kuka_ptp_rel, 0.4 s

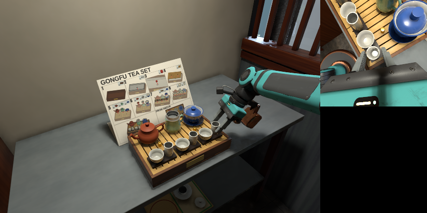R joints 19 -11 121 35 74 77, 540 -33 899, 16 53 -84, 96 -28 0, 44. Camera 76 397 1425, 76 -32 -57, -42 -90 -6

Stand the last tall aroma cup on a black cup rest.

PTP_REL {A1 -0.39, A2 -0.64, A3 -1.65, A4 -0.79, A5 1.77, A6 1.90}
